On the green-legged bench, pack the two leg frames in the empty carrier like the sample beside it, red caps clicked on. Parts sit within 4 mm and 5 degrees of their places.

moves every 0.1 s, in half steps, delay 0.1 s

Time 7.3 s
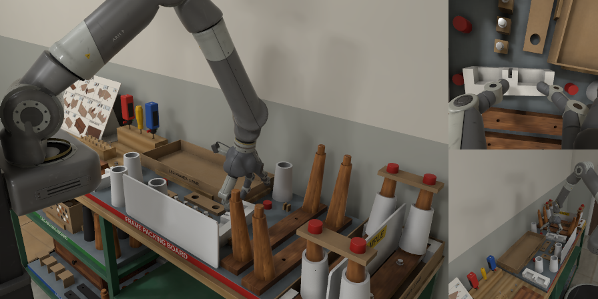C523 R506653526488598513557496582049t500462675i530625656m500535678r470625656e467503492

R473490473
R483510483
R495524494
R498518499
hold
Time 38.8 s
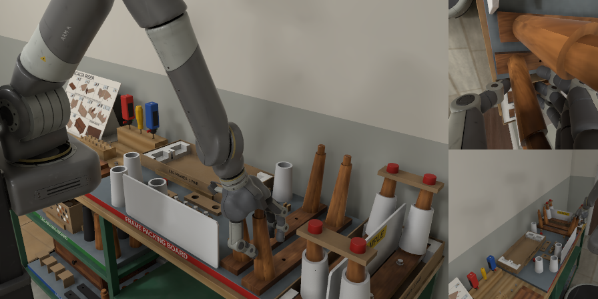C523 R521645461535593514564466569041t500466676i530530678m500530678r470530678e454492440

Rt500500499i500495500m500495500r500495500
Ri500495500m500499500r500495500
Ri500495500r500495500
Ri500495500r500495500
Ri500495500r500495500
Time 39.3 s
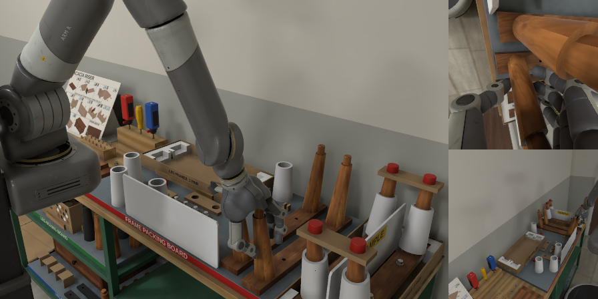C523 R521645461535593514564466569039t500466675i530523678m500528678r470523678e454492440

Rt500499501i500495500r500495500
Ri500495500r500495500
Ri500495500r500495500
Ri500495500r500495500
Ri500495500r500495500
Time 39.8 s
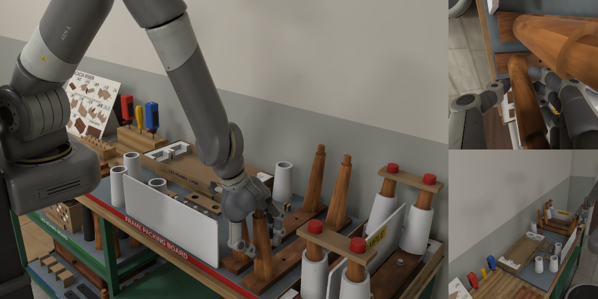C523 R521645461535593514564466569040t500465676i530515678m500528678r470515678e454492440

Ri500495500r500495500
Ri500494500r500495500
Ri500494500r500494500
Rt500510497i500496498m500494498r500496498
Rt500519494i500493496m500489497r500493496
